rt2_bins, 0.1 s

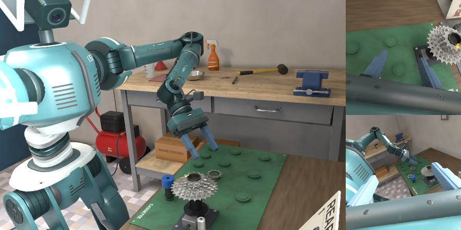R 266 -289 389, 32 93 -19, 94 -34 -6, 110. L 460 104 138, 65 -28 -71, -40 -92 0, 63. Base. Camera 792 -633 536, -47 82 -33, 88 48 -7

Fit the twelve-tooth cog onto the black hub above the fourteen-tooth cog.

0 128 128 128 128 128 128 0 125 143 117 128 128 123 108 128 128 128
